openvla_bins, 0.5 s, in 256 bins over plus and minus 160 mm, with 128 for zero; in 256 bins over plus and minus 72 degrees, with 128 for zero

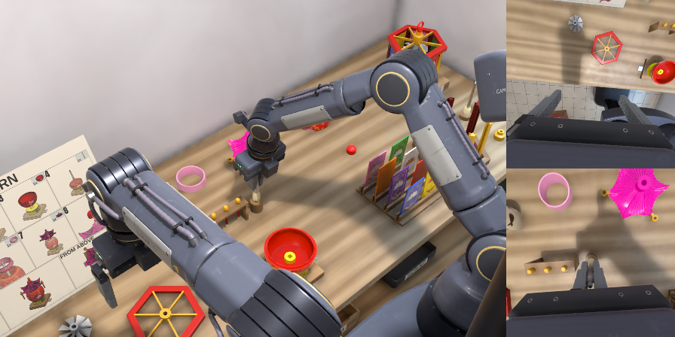R 5 31 1451, -10 58 81, 77 -47 44, 9. L -170 170 975, 1 69 72, 77 -47 44, 110. Base. Camera 1160, -1 -69 -72

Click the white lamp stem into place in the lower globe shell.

129 95 87 128 128 128 0 128 128 128 128 128 128 255 128 128 128
